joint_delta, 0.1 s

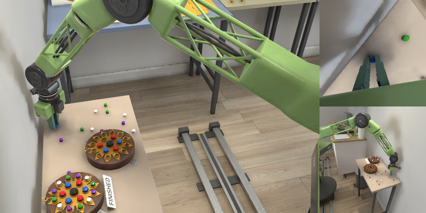R joints 3 62 76 0 38 -3, 1047 -57 4, 7 0 -100, -2 -100 0, 15. Torso joints 696. Camera 370 680 839, 27 -73 -63, -94 -34 0

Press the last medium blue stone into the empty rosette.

R500485520500495495485
